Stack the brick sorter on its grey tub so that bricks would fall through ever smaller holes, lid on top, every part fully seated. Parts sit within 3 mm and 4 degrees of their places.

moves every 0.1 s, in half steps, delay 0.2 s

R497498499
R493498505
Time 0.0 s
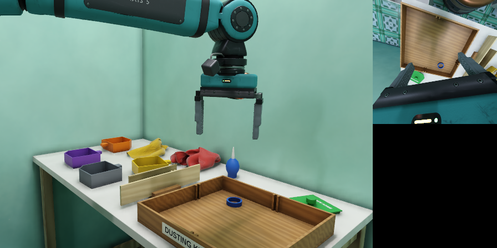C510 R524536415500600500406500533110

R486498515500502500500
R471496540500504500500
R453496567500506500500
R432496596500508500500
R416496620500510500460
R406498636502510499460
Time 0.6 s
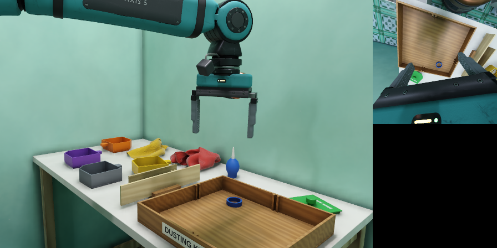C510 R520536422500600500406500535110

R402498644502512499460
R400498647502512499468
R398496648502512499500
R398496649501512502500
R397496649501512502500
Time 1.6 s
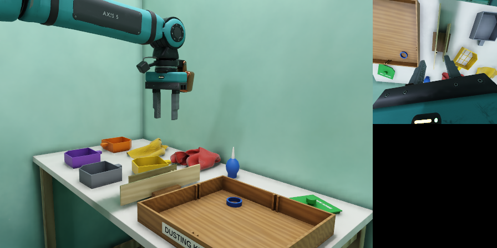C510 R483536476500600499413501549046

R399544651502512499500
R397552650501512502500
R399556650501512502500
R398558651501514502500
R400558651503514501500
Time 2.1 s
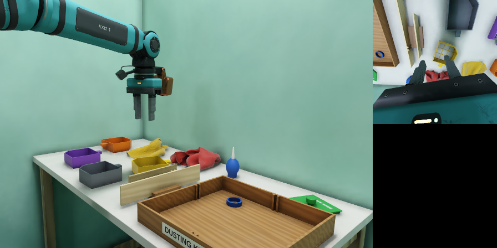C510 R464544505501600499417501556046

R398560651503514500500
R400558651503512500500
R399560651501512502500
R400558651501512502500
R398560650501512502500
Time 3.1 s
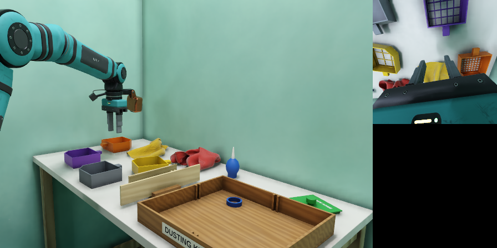C510 R427566563501600499427501569046

R425556611501510501500
R442550586501508501500
R463538556
R480528530
R492516512
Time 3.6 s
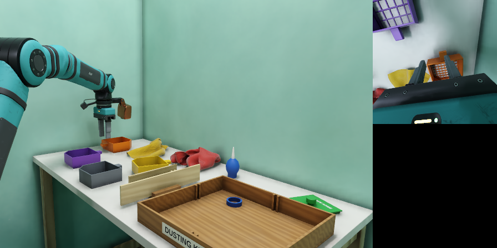C510 R411578585500600500432501574046

hold
hold
hold
hold
hold
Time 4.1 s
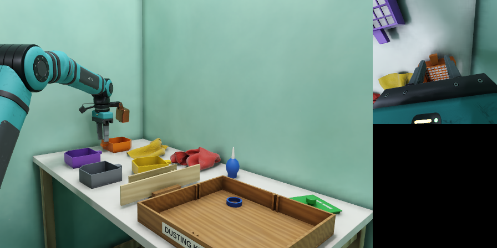C510 R409581588500600500433500574046

hold
R503494494
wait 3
R501496499
hold
hold
R501500499
R504504498
R506508500
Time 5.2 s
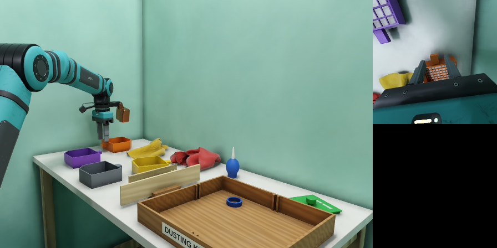C510 R410580588500600500433500574046

R506510500
R503512500
R501512499
R501512499
R501512499
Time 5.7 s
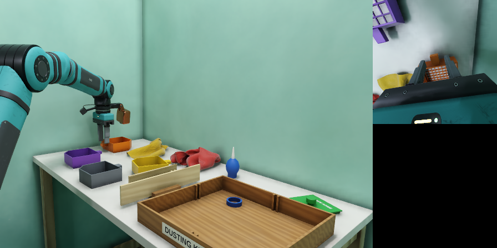C510 R410583588500600500433500574046

R501512499
R500514497
R500512497
R500512497
R501508499
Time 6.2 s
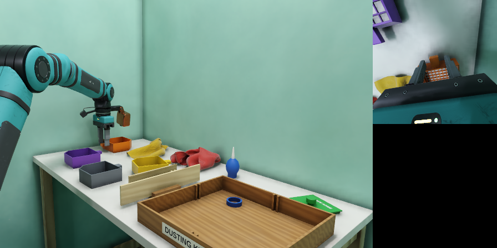C510 R410586588500600500433500574046

R503506497
hold
hold
R500498497
R500498497500502500460
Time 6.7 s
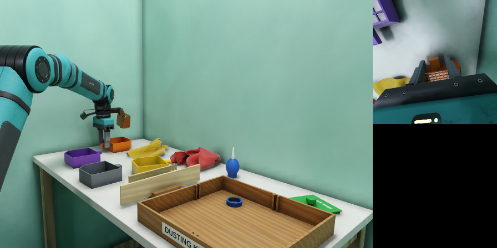C510 R410588588500600500433500574046

R500498497500502500460
R501496499500500500460
hold
hold
R501496499500500500500
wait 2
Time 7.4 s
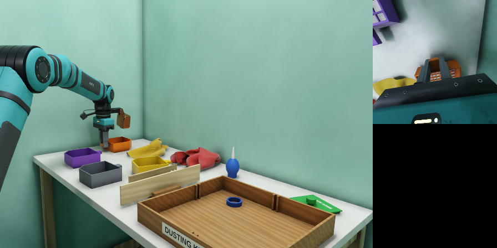C510 R410588588500600500433500574021

R500482497
R500462497
R500424497
R503394494500496500500
R508382485500484500500
R513390471500468500500
R523422450500444500500
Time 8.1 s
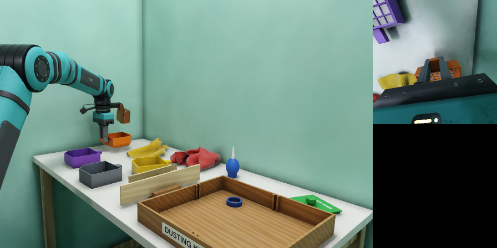C510 R410577588500600500432500574021

R529452430500422500500
R536474412500402500500
R541488403500392500500
R543492398500386500500
R544496395500382500500
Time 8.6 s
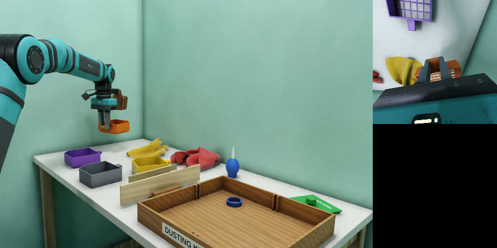C510 R415565577500600500407500538021

R544496396500380500500
R544496394500380500500
R543496395500380500500
R543496396500380500500
R543498396500380500500
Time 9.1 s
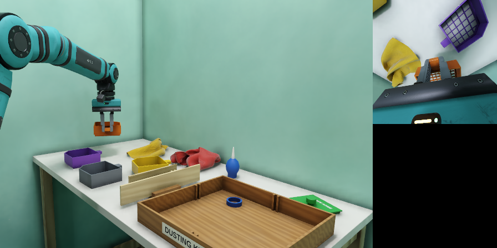C510 R423565558500600500408501461021

R543498395500380500500
R542498394499380501500
R543496394498380501500
R543496397498380501500
R544496395499380498500
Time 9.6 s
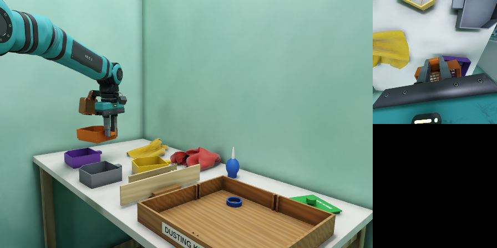C510 R431565538500600501464501407021

R543498397500382498500
R541504399500386500500
R535522411498398500500
R530540426498416499500
R520548448498440499500
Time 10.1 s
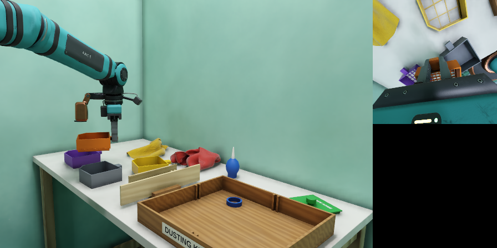C510 R440565519500600501540501408021

R512544467498462499500
R505530484
hold
hold
hold
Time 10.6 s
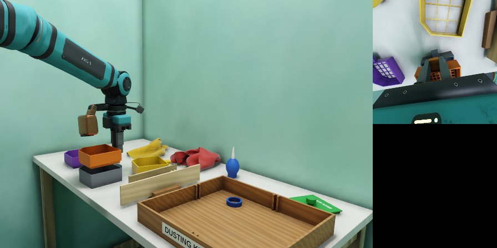C510 R443573510500600500568500427021

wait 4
R497498497
hold
hold
R499496499
hold
hold
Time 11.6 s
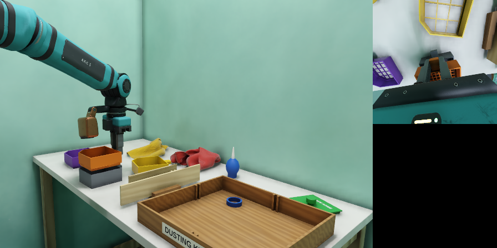C510 R443574510500600500569500427021

R499500499
R499504499
R499510499
R500512500
R500514500
R499512499
R499512499499500501500
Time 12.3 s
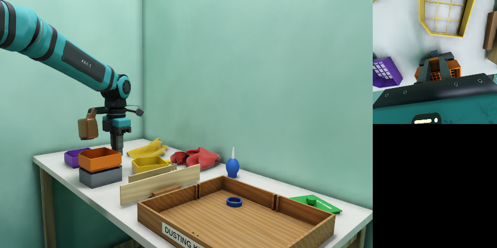C510 R443575510501600500569500427021

R499512499
R499514499
R499514499
R500514497
R499498499
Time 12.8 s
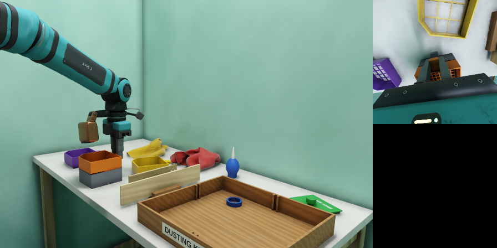C510 R443578510500600499569500427021

hold
hold
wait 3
R500498497500500500525
hold
hold
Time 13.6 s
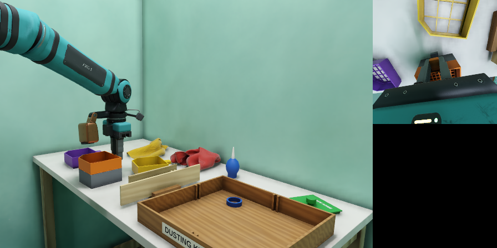C510 R443578510500600499569500427036

hold
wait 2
R499482499
R499466501
R492448509
R482444525
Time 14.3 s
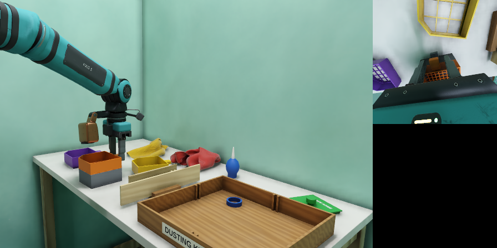C510 R443577510500600499569500427046

R462454555500502500500
R441472585
R421488618500504500500
R407496640
R397502652501504499500
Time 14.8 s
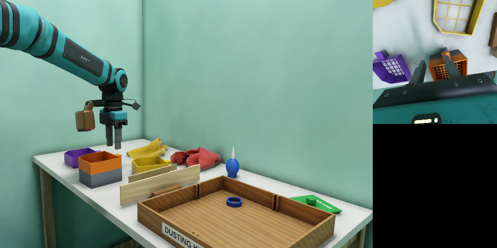C510 R436569522500600499568499427046

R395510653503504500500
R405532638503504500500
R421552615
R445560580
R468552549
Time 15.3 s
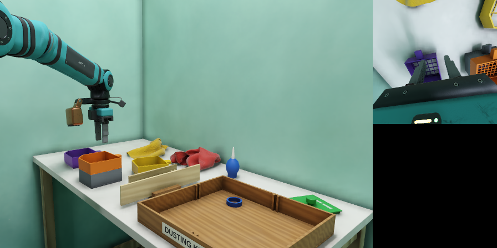C510 R417573549501600499566499425046

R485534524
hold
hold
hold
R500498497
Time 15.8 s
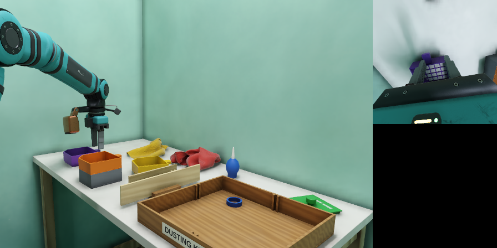C510 R413581556500600500566500425046

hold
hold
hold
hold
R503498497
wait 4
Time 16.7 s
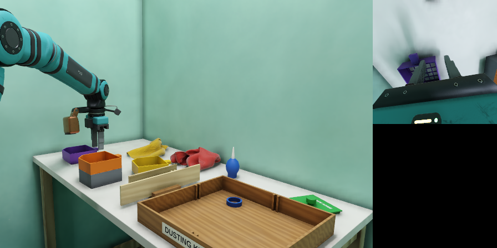C510 R413581555500600500566500425046

R500484500
R497472503
R490462518
R480464535
R468484555
R463508563
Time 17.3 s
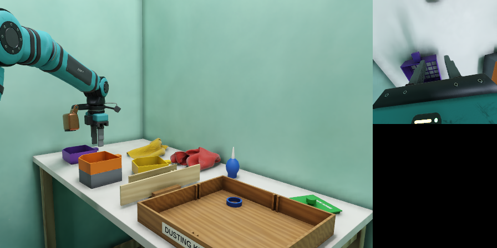C510 R412576558500600500566500425046

R468526555
R477530538
R489522519
hold
R499502502
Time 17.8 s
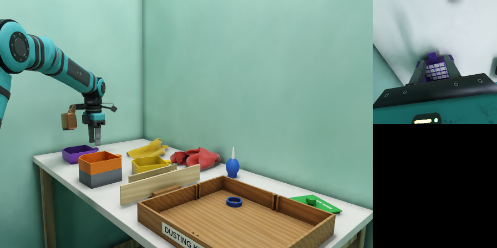C510 R406580567500600500566499425046

hold
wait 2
R501500498
R501504498
R501508498
R501510498
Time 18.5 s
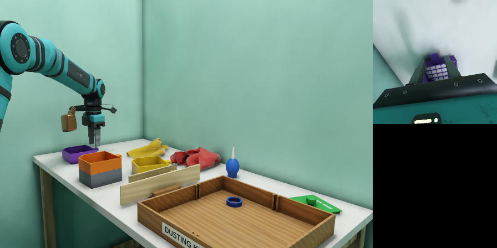C510 R406581568500600500566500425046

R501512498
R501512498
R501512498
R500512497
R500512497
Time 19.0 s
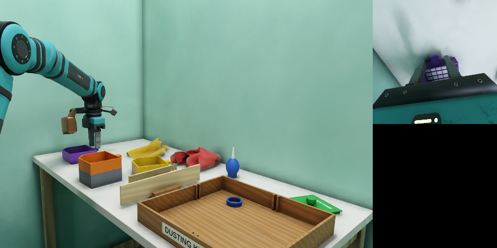C510 R406584568500600500566500425046

R500512497
R501512498
R501512498
R501508498
R500506497
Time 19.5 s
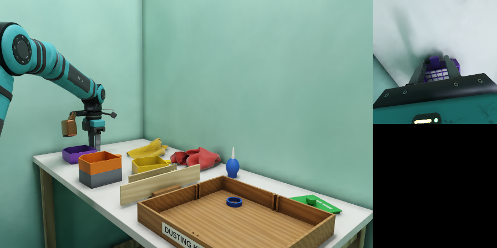C510 R406587568500600500566500425046

hold
hold
hold
R501496498500500500460
R501496498500500500460
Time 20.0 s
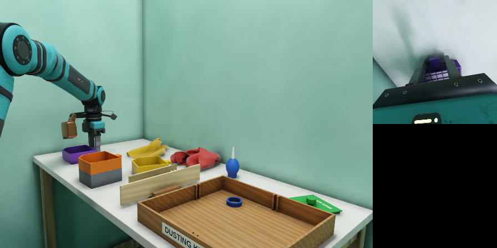C510 R406588568500600500566500425046

R501496498500500500466
hold
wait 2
R503482497
R504464493
R511430481
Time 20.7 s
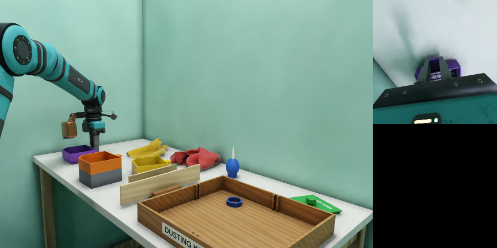C510 R406587568500600500566500425021

R523400462
R542380433
R561378407500498500500
R576400380
R586430363
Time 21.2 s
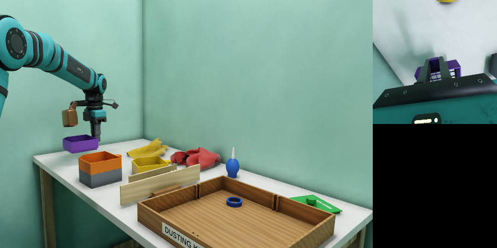C510 R411570560500600500566500425021

R592460352499498499500
R596480347499498499500
R597492345
R596496347499498499500
R586500362500498500500
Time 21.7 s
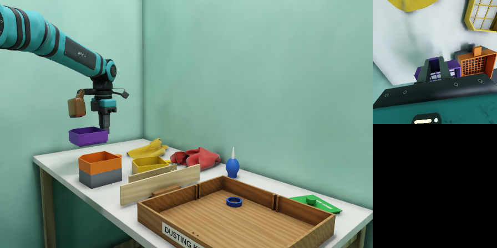C510 R429562533500600500567500426021

R573504382
R552512414497498500500
R533520444
R519516468
R508510486
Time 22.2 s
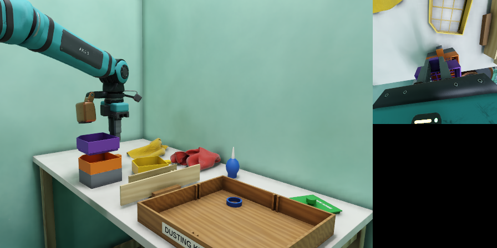C510 R442563512500600500568500427021

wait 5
R499498499
hold
hold
R499500499
R499504499
R497510497
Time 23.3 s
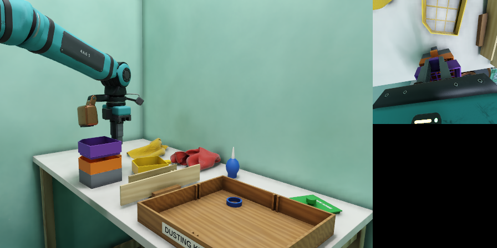C510 R443565510500600499569499427021

R497512497
R499514499
R499512499
R499514499
R500512497
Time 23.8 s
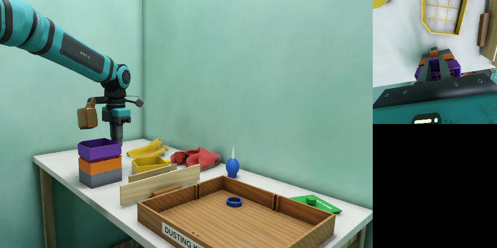C510 R443567510501600499569499427021

R500512497
R500512497
R499512499
R499496499
hold
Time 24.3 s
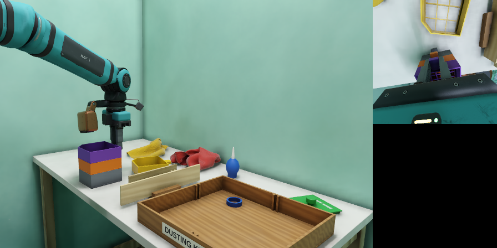C510 R443569510500600499569499427021

hold
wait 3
R500498500501500499525
hold
hold
hold
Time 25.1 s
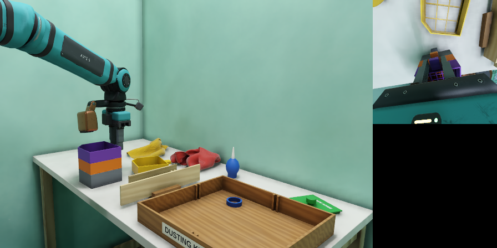C510 R443569510501600499569499427046

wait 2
R500484497
R503470500
R516452504500504500500
R533444512500508500500
R564454522500514500500
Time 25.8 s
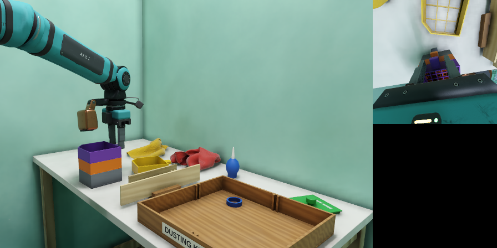C510 R443566511501600500568499427046

R595470535500520500500
R625494546502526501500
R643516554502530501500
R648542554502532501500
R642566550500532500500
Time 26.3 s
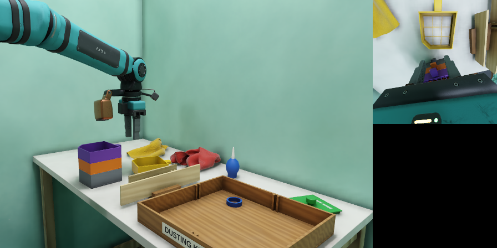C510 R461561518500600500558500419046

R620584543500526500500
R594592533501520498500
R561578522501514498500
R535558511
R513532504
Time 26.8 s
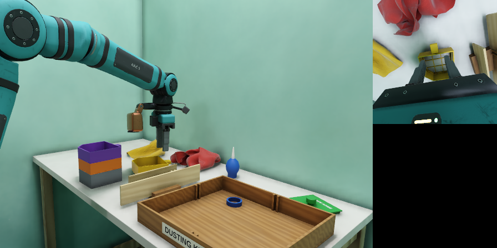C510 R483576526500600500544500410046

R504514502
hold
hold
hold
hold
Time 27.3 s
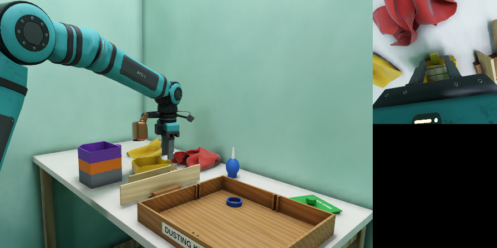C510 R485581527500600500542500409046

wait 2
R498500499
R498504499
R498508499
R498512499
R498512499
R498512499
R498512499
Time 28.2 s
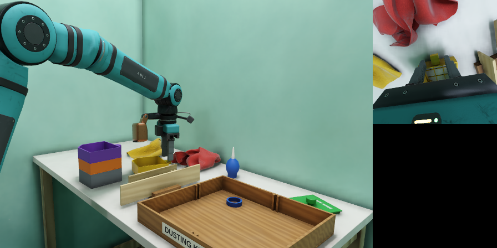C510 R485582527500600500542500409046

R498512499
R498514499
R496512498
R497512496
R499510497
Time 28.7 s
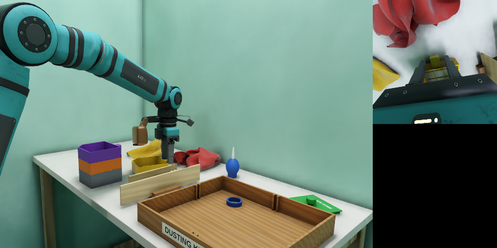C510 R485585527500600500542500409046

R498508499
hold
R498502499
hold
R498498499500500500460
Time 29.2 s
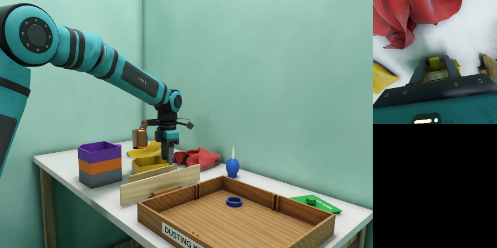C510 R485587527500600500542500409046

R498498499500500500460
R498498499500500500468
hold
hold
hold
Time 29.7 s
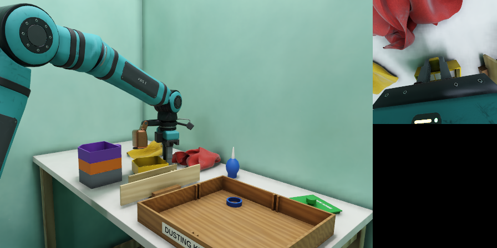C510 R485588527500600500542500409021

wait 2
R498484499
R498466499
R498432499
R496402498
R493372497500498500500
R484356492500496500500
R461360484500492500500
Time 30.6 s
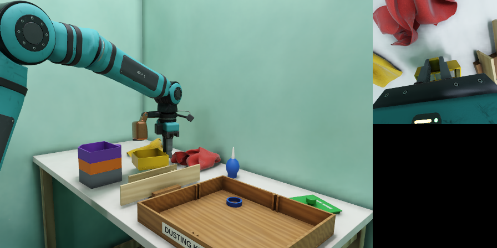C510 R485576527500600500542500409021

R433376473500486500500
R399412460500478500500
R372444448500472500500
R352470442500468500500
R345486440499468502500
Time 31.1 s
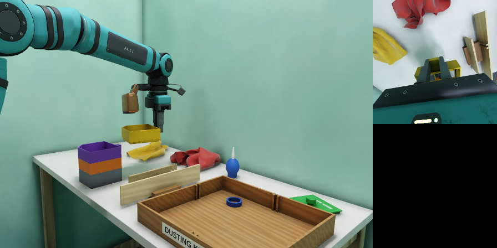C510 R472554522500600500551500414021

R357496444499470502500
R377504451499474502500
R412512464499480502500
R443518475
R469516486
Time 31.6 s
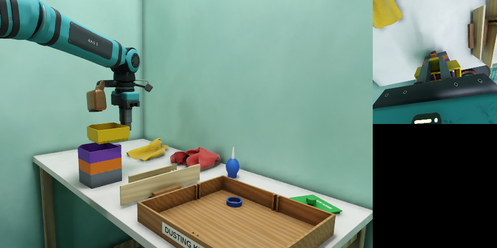C510 R447554512501600500567500425021

R486510492500496500500
hold
R497498497
hold
hold
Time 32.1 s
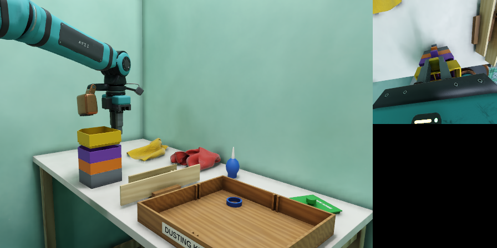C510 R443556510500600500569500428021

R499500499
R499504499
R500510500
R500512500
R500512500
R499512499
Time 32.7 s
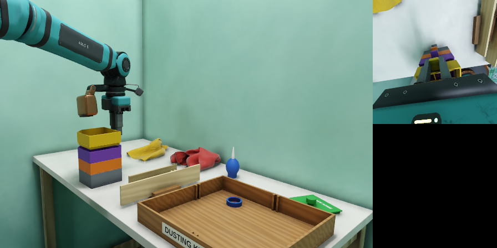C510 R443557510500600500569500428021

R499512499
R499512499
R499514499
R500514497
R500512497
